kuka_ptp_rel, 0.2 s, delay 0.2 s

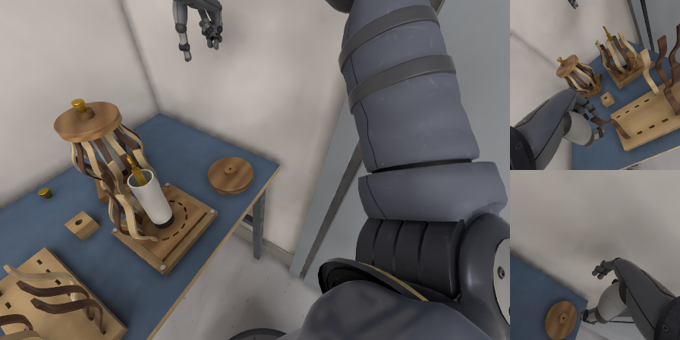R joints 129 26 -120 69 -91 102 -81, 625 -292 383, 0 0 -100, 34 -94 0, 72, tips 15 3 125, 24 90 126, 7 90 125, -10 40 66, -21 39 59. L joints 99 63 -96 84 127 -66 -54, 563 303 215, 3 -8 -100, -37 93 -9, 11, tips 15 -29 124, 15 -65 126, 6 -43 74, -10 -40 66, -22 -39 59. Torso joints 658. Base. Camera 113 -49 569, 53 -42 -73, -62 -79 0

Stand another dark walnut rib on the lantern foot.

L: GRIP(2.1)
L: SET_thumb({thumb_x 0.8, thumb_y -1.6, thumb_z -0.7})
L: SET_index({index_x 1.0, index_y 2.2, index_z 0.1})
